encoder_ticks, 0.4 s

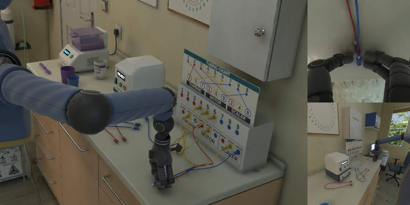R joints 121 68 -133 117 -73 4 -136, 612 -500 910, 0 1 -100, 3 -100 -1, 25, tips 0 -25 159, 15 23 160, -15 23 160. Torso joints 686. Base. Camera 79 -1747 1909, 33 84 -44, 94 -34 5
3430,2825,539,3378,1215,2093,496,25,0,-25,159,15,23,160,-15,23,160,686,0,0,2048

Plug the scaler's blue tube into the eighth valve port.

3434,2839,540,3395,1206,2086,499,25,0,-24,159,15,23,160,-15,23,160,686,0,0,2048
